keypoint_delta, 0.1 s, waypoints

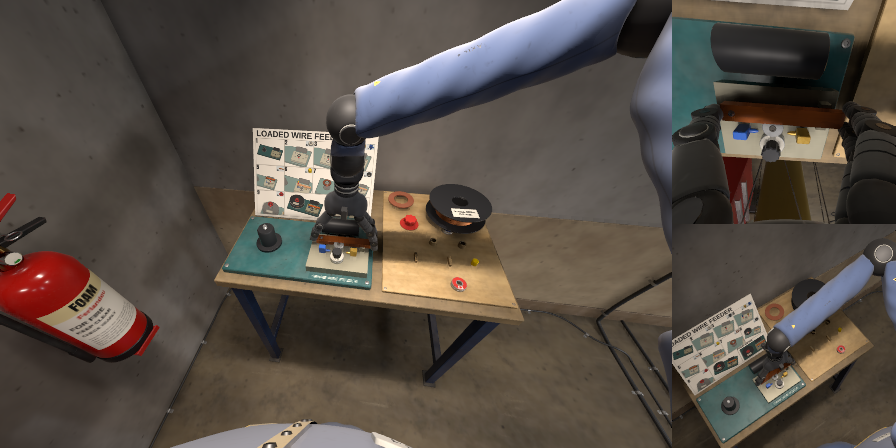R 24 550 487, 0 100 -1, 99 0 -13, 152, tips 0 -93 176, 15 88 178, -15 89 178. Camera 614, 0 71 71, 100 0 0

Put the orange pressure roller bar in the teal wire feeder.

R500509500508500499492500501t500521507i500485505m500485505
